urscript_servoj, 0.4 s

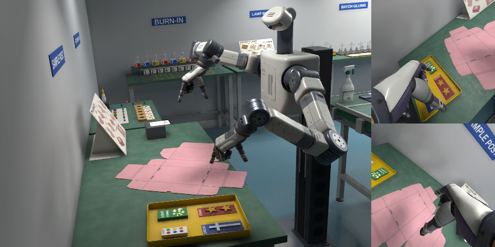R joints 107 6 -83 95 -109 96 -93, 513 90 1154, 0 0 -100, 100 0 0, 72, tips 15 -12 123, 15 106 124, 6 44 74, -10 40 66, -21 39 60. L joints 13 57 19 100 79 -93 -6, 473 450 1010, -11 -22 -97, -96 29 4, 72, tips 15 12 123, 15 -106 124, 6 -44 75, -10 -40 66, -21 -39 60. Torso joints 702. Base. Camera 815 1592 1544, -16 -94 -31, -98 19 -7
servoj([1.8719, 0.1093, -1.4559, 1.6596, -1.9077, 1.6724, -1.6286]) # right
rq_move(64) # right
set_thumb([0.015, -0.012, 0.123]) # right
set_index([0.015, 0.106, 0.124]) # right
set_middle([0.006, 0.044, 0.074]) # right
set_ring([-0.010, 0.040, 0.066]) # right
set_little([-0.021, 0.039, 0.060]) # right
servoj([0.2182, 0.9910, 0.3280, 1.7525, 1.3864, -1.6186, -0.1129]) # left
rq_move(64) # left
set_thumb([0.015, 0.012, 0.123]) # left
set_index([0.015, -0.106, 0.124]) # left
set_middle([0.006, -0.044, 0.075]) # left
set_ring([-0.010, -0.040, 0.066]) # left
set_little([-0.021, -0.039, 0.060]) # left
set_torso([0.702])
set_base([0.000, 0.000, 0.0000])

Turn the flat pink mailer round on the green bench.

servoj([1.8728, 0.1097, -1.4544, 1.6591, -1.9061, 1.6729, -1.6296]) # right
set_middle([0.006, 0.043, 0.075]) # right
servoj([0.5128, 0.8957, -0.0814, 1.5935, 1.3620, -1.5502, -0.2383]) # left
set_torso([0.701])
